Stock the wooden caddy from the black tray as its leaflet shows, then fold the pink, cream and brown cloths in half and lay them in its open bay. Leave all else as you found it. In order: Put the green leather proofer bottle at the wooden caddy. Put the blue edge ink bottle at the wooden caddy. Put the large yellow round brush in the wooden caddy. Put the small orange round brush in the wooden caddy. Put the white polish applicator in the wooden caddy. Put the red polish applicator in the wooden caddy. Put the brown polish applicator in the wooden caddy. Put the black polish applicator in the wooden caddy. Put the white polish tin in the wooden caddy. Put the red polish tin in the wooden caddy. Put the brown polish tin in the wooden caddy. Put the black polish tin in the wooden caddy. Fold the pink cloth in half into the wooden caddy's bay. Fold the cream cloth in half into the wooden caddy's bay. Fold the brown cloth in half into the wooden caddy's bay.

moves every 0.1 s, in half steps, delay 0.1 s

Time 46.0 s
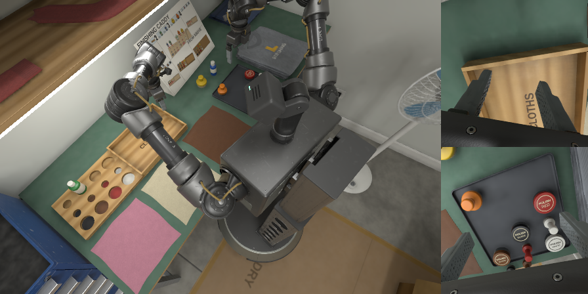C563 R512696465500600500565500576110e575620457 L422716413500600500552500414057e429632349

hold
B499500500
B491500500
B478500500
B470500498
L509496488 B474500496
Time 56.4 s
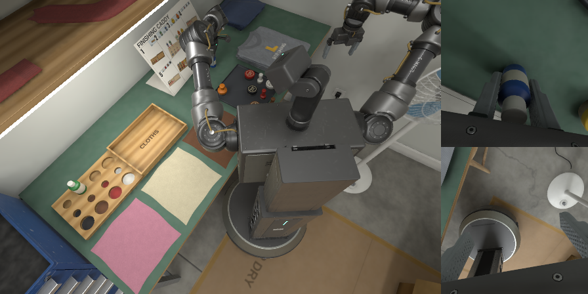C563 R623696459500600500599500513110e669622409 L480736498500600500481500402033e475649433

L504478492
L508462491500498500500
L514452486
L532444479500498500500
L549444472500496500500
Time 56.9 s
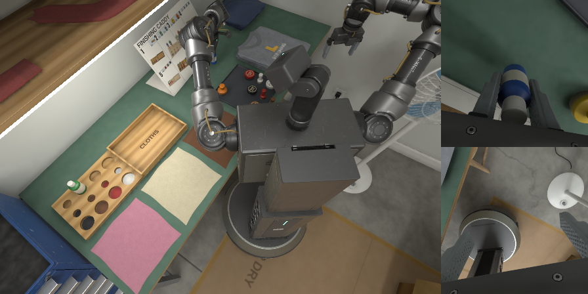C563 R623696459500600500599500513110e669622409 L483726497500600500481500402033e476642431

L566448464
L578454459500494500500
L585468455
L588480456499496498500
L585490455499496498500
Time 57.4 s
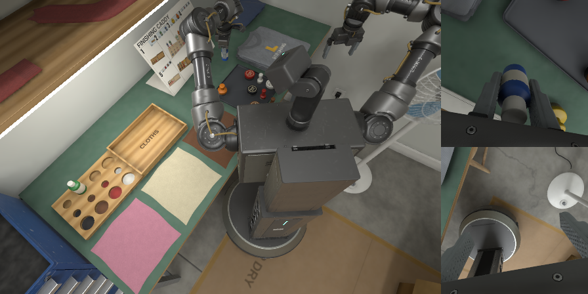C563 R624696459500600500599500513110e669622409 L503716487500600501485501401033e480633428

L580498459
L570500465500496500500
L559502471
L545500476
L532502482
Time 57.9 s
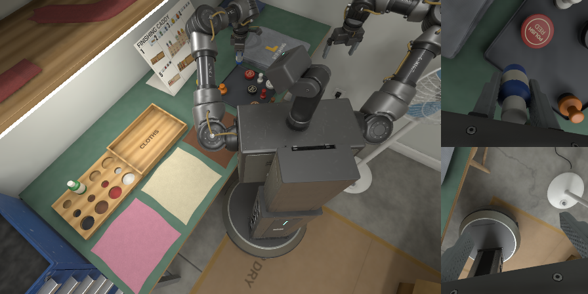C563 R624696459500600500599500513110e669622409 L517716480500600501488501401033e485632428

L518500490
hold
L503500497
hold
L502500496500498500500
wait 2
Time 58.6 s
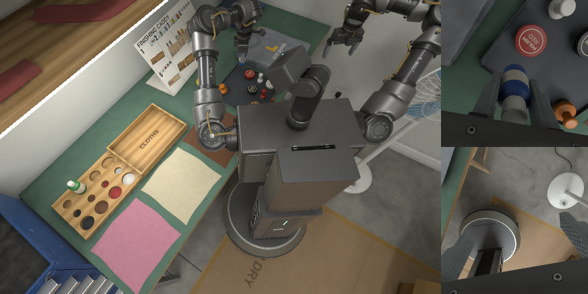C563 R623696459500600500599500513110e669622409 L519716479500600500488501401033e485631428

B496500500
B484500500
B471500500
B466500500
B472500500
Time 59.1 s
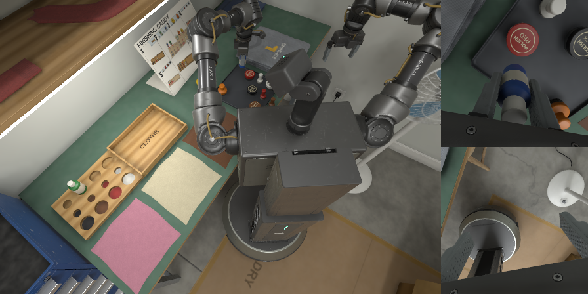C563 R624697451500600499599500513110e669622399 L519716471500600500489500401033e486631417

B486500501
B497500506
B500500517
B500500529
L495496491 B499500540
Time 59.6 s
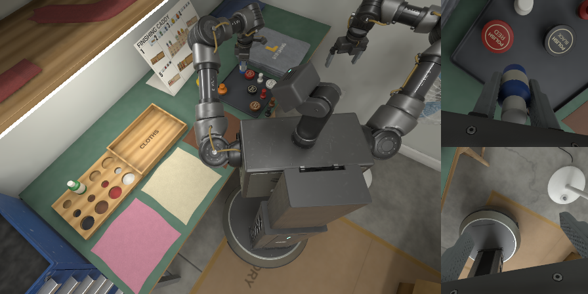C563 R618697449500600499599500517110e665622401 L512717465500600500493500400033e481632411

R504496489 B499500549
Re462498522 B499500556
L504504500 B500499562
B501499567
R498500496 B501499573
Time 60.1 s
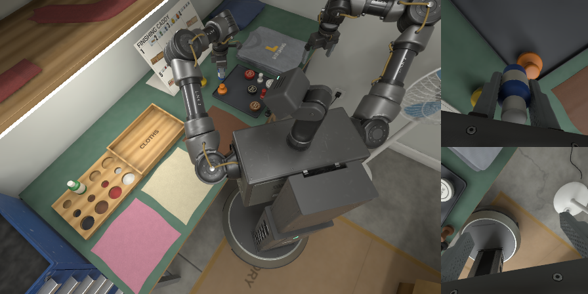C563 R591696457500600500593500535110e644623422 L485716452500600500512500401033e462632392

L499498494 B501499577
B501499578
B500499578
B500499576
B500499571
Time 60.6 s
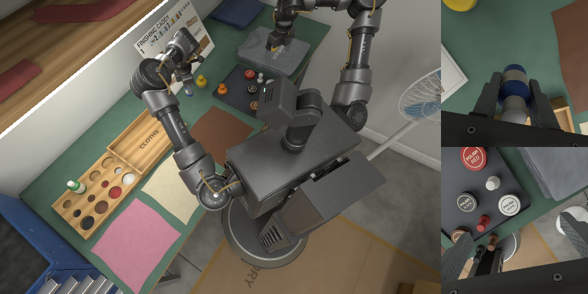C563 R548696461500600500579500561110e608623443 L447716425500600501541500409033e443631360

B500500566
L506500500 B500500561
B501500552
L506500502 B501500543
R506502502 B500500534
